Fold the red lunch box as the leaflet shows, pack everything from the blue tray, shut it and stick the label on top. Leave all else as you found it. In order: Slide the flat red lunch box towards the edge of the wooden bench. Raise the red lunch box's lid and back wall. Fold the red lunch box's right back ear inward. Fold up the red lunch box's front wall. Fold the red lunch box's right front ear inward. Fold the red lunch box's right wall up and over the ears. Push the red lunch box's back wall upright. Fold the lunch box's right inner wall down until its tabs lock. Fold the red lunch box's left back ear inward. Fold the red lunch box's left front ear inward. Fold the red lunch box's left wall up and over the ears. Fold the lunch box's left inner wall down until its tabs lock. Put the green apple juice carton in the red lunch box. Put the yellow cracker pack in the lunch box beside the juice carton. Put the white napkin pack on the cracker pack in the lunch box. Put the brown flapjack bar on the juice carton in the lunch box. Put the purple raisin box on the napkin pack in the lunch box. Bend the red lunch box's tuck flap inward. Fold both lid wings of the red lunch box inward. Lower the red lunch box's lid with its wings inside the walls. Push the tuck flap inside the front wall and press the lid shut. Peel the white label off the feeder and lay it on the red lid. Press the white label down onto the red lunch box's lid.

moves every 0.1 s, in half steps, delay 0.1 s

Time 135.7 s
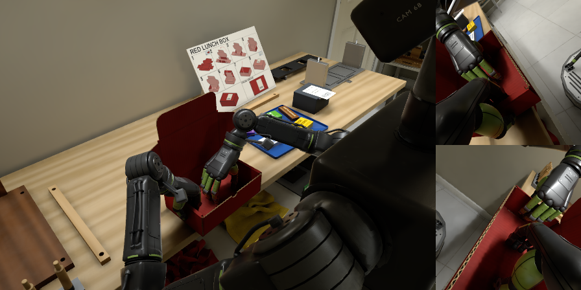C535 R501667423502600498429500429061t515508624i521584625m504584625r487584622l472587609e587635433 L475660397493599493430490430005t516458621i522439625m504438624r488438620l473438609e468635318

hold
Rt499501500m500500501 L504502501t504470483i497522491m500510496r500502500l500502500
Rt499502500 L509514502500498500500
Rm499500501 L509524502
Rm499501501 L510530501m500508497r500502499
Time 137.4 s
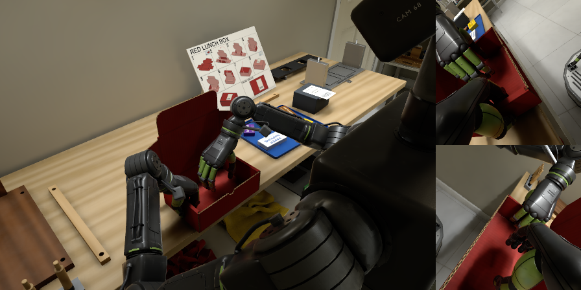C535 R498654428502600497427500432060t515510624i520584625m504584626r487584622l472587609e581629437 L472662404493600493428490431004t515461622i523443624m504441623r488441620l473441609e468633324

R481442521500504500500 L474504525
R492472509 L486504512
hold
R501498499
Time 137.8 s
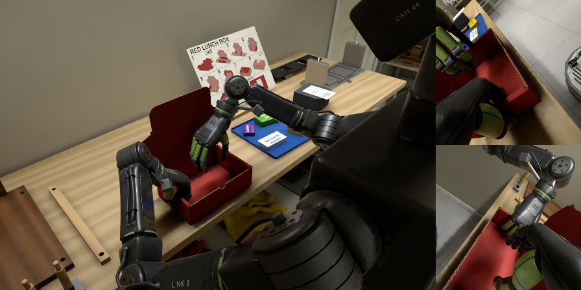C535 R495645431502600497425500434060t515509624i520584625m504584625r487584622l472587609e577624439 L467662408493599493426490433004t515460622i523442624m504441623r487441620l472442609e467631328

Li497519492m501508497
hold
hold
R501500499
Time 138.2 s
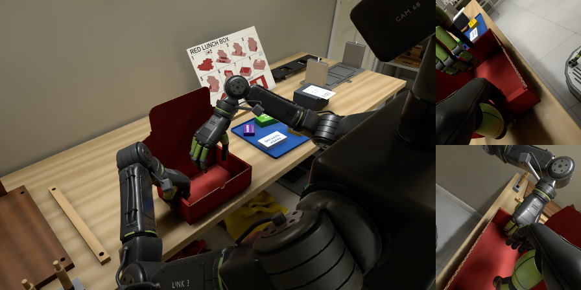C535 R494645431502600497425500434060t515509624i520584625m504584625r487584622l472587609e577624439 L467662408493599493426490433004t514460622i517442624m504441623r487441620l472442608e467631328

hold
Li503520491l500500501
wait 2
R504476498t500492500i501508500m500508500r500508500l500506498 L499500499503500497500t503482492i503511496m500504498r500501500
R509456502501502501500 L497496500507500493500t500499500i500500501m500501500r500500501l500500499
